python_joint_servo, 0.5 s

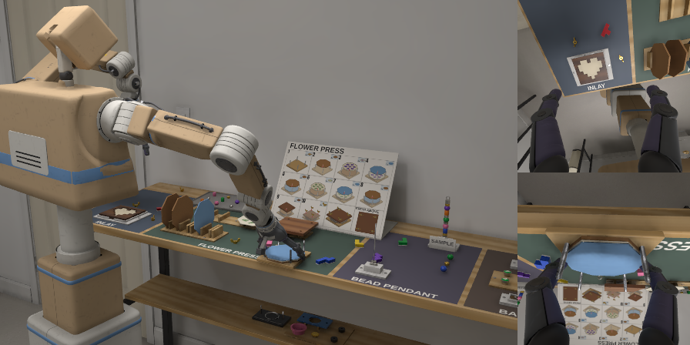R joints 62 82 -109 104 -5 -17 -2, 395 -475 26, 61 8 -79, -14 99 -1, 112, tips 0 -64 147, 0 64 147. L joints 124 20 -111 106 -73 28 -96, 370 176 261, 0 0 -100, 0 -100 0, 126, tips 0 75 146, 0 -74 147. Torso joints 597. Base. Camera -870 -1413 692, 75 61 -26, 63 -78 -1
right.servo_j([1.078, 1.424, -1.897, 1.807, -0.082, -0.292, -0.038])
right.gripper.move(0.112)
right.move_thumb(0.000, -0.064, 0.147)
right.move_index(0.000, 0.064, 0.147)
left.servo_j([2.167, 0.357, -1.945, 1.854, -1.268, 0.485, -1.675])
left.gripper.move(0.126)
left.move_thumb(0.000, 0.075, 0.146)
left.move_index(0.000, -0.074, 0.147)
torso.move(0.597)
base.move(0.000, 0.000, 0.000)

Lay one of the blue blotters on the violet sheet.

right.servo_j([1.078, 1.424, -1.897, 1.807, -0.083, -0.292, -0.037])
right.gripper.move(0.126)
right.move_thumb(0.000, -0.074, 0.146)
right.move_index(0.000, 0.072, 0.147)
